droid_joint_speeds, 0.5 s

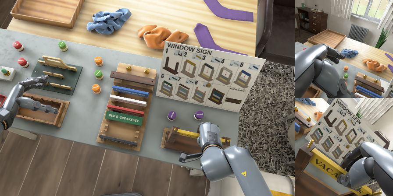R joints 79 131 -91 126 -103 40 -139, 437 -422 1046, 7 -4 -100, 96 -29 8, 7, tips 17 36 123, 25 59 125, 6 59 124, -14 42 57. L joints 47 57 -14 113 -119 75 -95, 575 80 1222, 24 -70 -67, -94 -35 3, 96, tips 17 13 122, 29 -106 123, 6 -107 125, -18 -107 121. Torso joints 684. Base. Camera 293 -209 1858, 36 -3 -93, -8 -100 0

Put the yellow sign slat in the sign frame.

[-0.25, -0.37, -0.22, -0.06, -0.83, -0.26, 0.80, 1.00, 0.000, 0.000, 0.000, 0.000, 0.000, 0.000, 0.000, 0.000, 0.000, 0.000, 0.000, 0.000, 0.00, 0.00, 0.00, 0.00, 0.00, 0.00, 0.00, 0.00, 0.000, 0.000, 0.000, 0.000, 0.000, 0.000, 0.000, 0.000, 0.000, 0.000, 0.000, 0.000, 0.000, 0.000, 0.000, 0.000]
